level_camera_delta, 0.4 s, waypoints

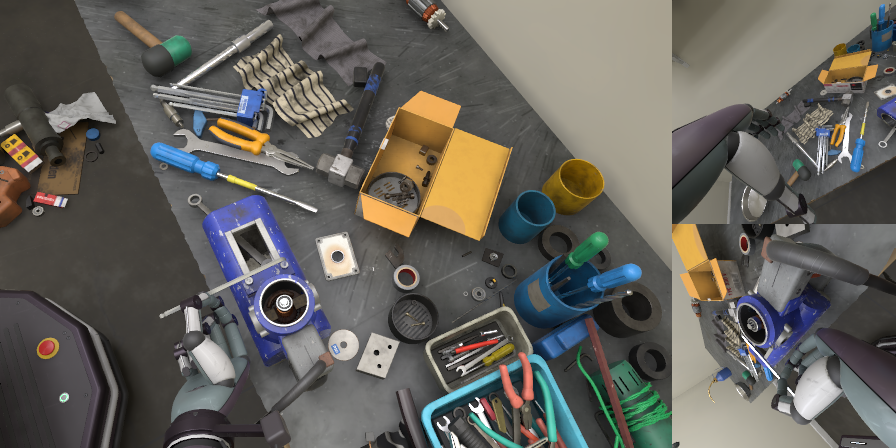R -119 546 162, -34 -11 93, 28 94 21, 0, tips 18 38 121, 17 52 122, 7 38 65, -10 36 58, -23 36 52. L -285 357 488, 0 100 0, -87 0 -49, 114, tips 15 24 137, 21 -109 141, 4 -109 140, -13 -110 136, -28 -111 118. Camera 690, 6 91 41, 100 -7 0

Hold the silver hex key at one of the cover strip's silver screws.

R507499487500484500500t499503498i501497499m500499504r501498503l500499502 L500500500500500500500
